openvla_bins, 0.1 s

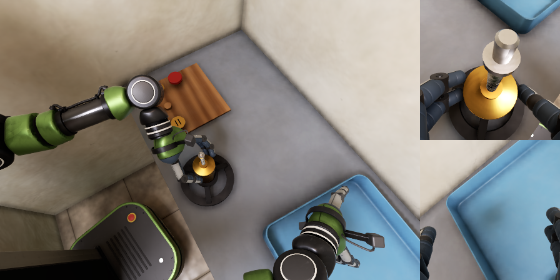R 297 186 503, 70 19 68, -6 98 -21, 126, tips 0 -75 146, 12 74 147, -12 74 147. L -18 67 613, 66 50 56, -34 87 -37, 59, tips 0 39 145, 12 -37 146, -12 -37 146. Base. Camera 1522, -5 -41 -91

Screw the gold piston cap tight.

128 128 128 128 128 128 255 128 128 128 128 128 128 128 128 128 128 129 128 126 112 94 122 128 128 128 128 128 128 128 127 128 128 128 128
